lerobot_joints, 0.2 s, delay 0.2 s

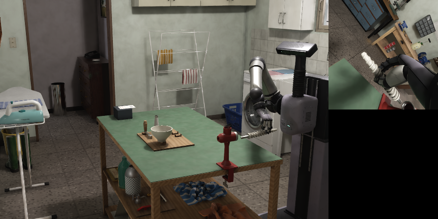R joints 155 8 44 108 8 -29 -57, 393 129 156, 7 2 -100, 11 99 2, 20, tips 12 23 104, 19 54 105, 5 56 105, -9 36 47. Torso joints 634. Base. Camera 1717 1601 784, -43 -86 -26, -89 45 -1
{"j1.pos": 154.6, "j2.pos": 7.5, "j3.pos": 43.8, "j4.pos": 107.6, "j5.pos": 7.5, "j6.pos": -29.4, "j7.pos": -57.3, "grip.pos": 24, "thumb_x.pos": 12.4, "thumb_y.pos": 22.8, "thumb_z.pos": 104.2, "index_x.pos": 19.4, "index_y.pos": 54.1, "index_z.pos": 105.2, "middle_x.pos": 5.1, "middle_y.pos": 55.8, "middle_z.pos": 105.2, "ring_x.pos": -8.7, "ring_y.pos": 35.7, "ring_z.pos": 47.4, "t1.pos": 633.8, "forward.pos": 0.0, "left.pos": 0.0, "turn_left.pos": 0.0}

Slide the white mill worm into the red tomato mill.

{"j1.pos": 154.5, "j2.pos": 7.4, "j3.pos": 42.9, "j4.pos": 106.8, "j5.pos": 6.2, "j6.pos": -28.8, "j7.pos": -58.5, "grip.pos": 6, "thumb_x.pos": 15.6, "thumb_y.pos": 47.0, "thumb_z.pos": 94.7, "index_x.pos": 17.8, "index_y.pos": 40.7, "index_z.pos": 100.6, "middle_x.pos": 4.6, "middle_y.pos": 43.3, "middle_z.pos": 100.1, "ring_x.pos": -8.7, "ring_y.pos": 35.8, "ring_z.pos": 47.3, "t1.pos": 633.8, "forward.pos": -0.2, "left.pos": -0.1, "turn_left.pos": 0.0}
